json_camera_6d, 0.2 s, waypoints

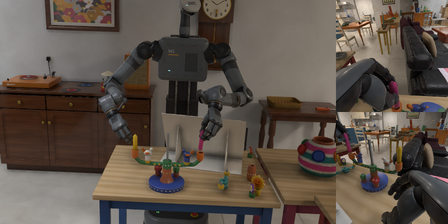R -185 126 1716, 55 79 26, 7 26 -96, 39, tips 17 19 124, 26 75 125, 6 75 125, -13 40 67. L 152 103 1515, -51 86 6, -35 -27 90, 10, tips 16 -34 123, 25 -61 125, 6 -59 125, -14 -42 56. Base. Camera 754, 3 -96 -28
{"right": {"position": [-0.185, 0.126, 1.716], "rotation": [0.833, -0.547, -0.085, 0.075, 0.264, -0.962], "gripper": 0.039, "thumb": [0.017, 0.019, 0.124], "index": [0.026, 0.075, 0.125], "middle": [0.006, 0.075, 0.125], "ring": [-0.013, 0.040, 0.067]}, "left": {"position": [0.152, 0.103, 1.515], "rotation": [-0.785, -0.439, -0.437, -0.348, -0.269, 0.898], "gripper": 0.010, "thumb": [0.016, -0.034, 0.123], "index": [0.025, -0.061, 0.125], "middle": [0.006, -0.059, 0.125], "ring": [-0.014, -0.042, 0.056]}, "base": [0.000, 0.000, 0.000]}

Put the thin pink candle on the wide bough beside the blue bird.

{"right": {"position": [-0.184, 0.126, 1.716], "rotation": [0.833, -0.546, -0.085, 0.075, 0.264, -0.962], "gripper": 0.039, "thumb": [0.017, 0.020, 0.124], "index": [0.026, 0.075, 0.125], "middle": [0.006, 0.074, 0.125], "ring": [-0.013, 0.040, 0.068]}, "left": {"position": [0.150, 0.105, 1.515], "rotation": [-0.784, -0.444, -0.433, -0.345, -0.268, 0.899], "gripper": 0.000, "thumb": [0.023, -0.065, 0.109], "index": [0.024, -0.044, 0.117], "middle": [0.006, -0.042, 0.116], "ring": [-0.013, -0.043, 0.056]}, "base": [0.000, 0.000, 0.000]}
